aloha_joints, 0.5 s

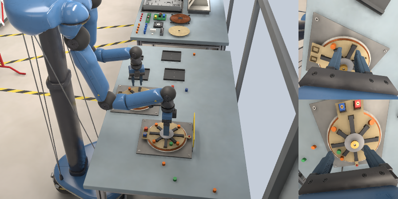R joints 9 11 101 0 -112 -4, 489 -282 972, 0 0 -100, 8 100 0, 86. L joints -18 -16 124 0 -107 -64, 316 138 935, 1 0 -100, 99 14 1, 38. Torso joints 792. Base. Camera 412 -1471 2174, -1 76 -65, 100 1 0
[-0.317, -0.282, 2.160, 0.001, -1.873, -1.117, 0.40, 0.158, 0.196, 1.767, -0.004, -1.962, -0.076, 0.92, 0.792, 0.000, 0.000, 0.000]

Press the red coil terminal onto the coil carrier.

[-0.140, 0.065, 1.785, -0.002, -1.848, -1.416, 0.40, 0.159, 0.196, 1.766, -0.003, -1.962, -0.076, 0.92, 0.792, 0.000, 0.000, 0.000]
